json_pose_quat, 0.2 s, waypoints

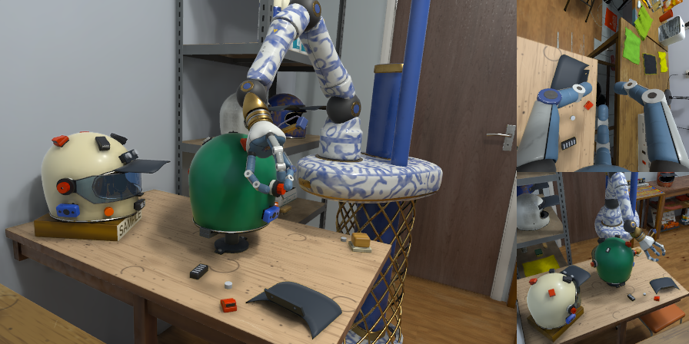R 508 310 254, 11 72 -69, 96 12 27, 38, tips 0 -27 146, 23 13 147, -23 14 146. Base. Camera 908 915 429, -49 -84 -21, -87 49 5
{"arm": {"position": [0.508, 0.310, 0.254], "rotation": [0.197, -0.569, -0.721, -0.343], "gripper": 0.038, "thumb": [0.000, -0.027, 0.146], "index": [0.023, 0.013, 0.147], "middle": [-0.023, 0.014, 0.146]}, "base": [0.000, 0.000, 0.000]}

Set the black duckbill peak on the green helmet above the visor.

{"arm": {"position": [0.512, 0.338, 0.209], "rotation": [0.189, -0.571, -0.744, -0.290], "index": [0.022, 0.013, 0.146], "middle": [-0.023, 0.015, 0.147]}}
